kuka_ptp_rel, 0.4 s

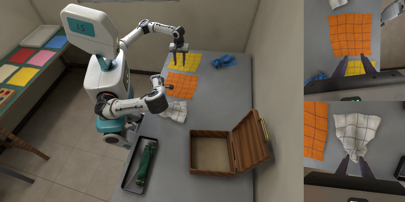R joints 114 19 -117 122 101 -63 112, 323 -53 58, 0 0 -100, -29 -96 0, 40. L joints 98 48 -89 93 96 -97 -61, 492 257 148, 0 0 -100, -95 30 0, 51. Torso joints 312. Base. Camera 380 -800 1052, -9 63 -77, 99 -3 -15

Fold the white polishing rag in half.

R: PTP_REL {A1 3.09, A2 1.36, A3 3.03, A4 -0.02, A5 4.64, A6 -2.77, A7 -6.42}
R: GRIP(46.1)
